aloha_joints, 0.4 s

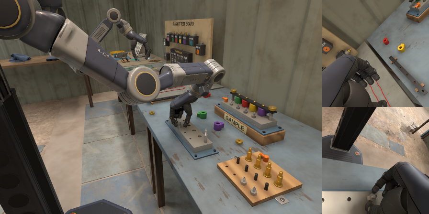R joints -2 53 -28 32 50 -109 -130, 476 -72 46, 0 0 -100, -87 50 0, 10, tips 15 28 124, 15 65 125, 6 43 74, -10 40 66, -21 39 59. L joints 70 46 -49 109 51 -96 -4, 439 347 250, 0 0 -100, -98 18 0, 39, tips 15 -20 124, 21 -75 125, 4 -74 125, -12 -75 122, -27 -77 109. Torso joints 636. Base. Camera 204 -688 425, 28 87 -41, 94 -33 -5
[1.227, 0.805, -0.850, 1.906, 0.888, -1.684, -0.078, 0.41, 0.015, -0.020, 0.124, 0.021, -0.075, 0.125, 0.004, -0.074, 0.125, -0.012, -0.075, 0.122, -0.027, -0.077, 0.109, -0.036, 0.932, -0.493, 0.564, 0.877, -1.894, -2.271, 0.11, 0.015, 0.028, 0.124, 0.015, 0.065, 0.125, 0.006, 0.043, 0.074, -0.010, 0.040, 0.066, -0.021, 0.039, 0.059, 0.636, 0.000, 0.000, 0.000]

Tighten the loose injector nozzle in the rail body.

[1.227, 0.805, -0.850, 1.905, 0.889, -1.684, -0.079, 0.41, 0.015, -0.020, 0.124, 0.021, -0.075, 0.125, 0.004, -0.074, 0.125, -0.012, -0.075, 0.122, -0.027, -0.078, 0.109, -0.035, 0.930, -0.491, 0.564, 0.877, -1.891, -2.266, 0.04, 0.015, 0.033, 0.124, 0.016, 0.061, 0.125, 0.006, 0.043, 0.073, -0.010, 0.040, 0.066, -0.021, 0.039, 0.059, 0.636, 0.000, 0.000, 0.000]
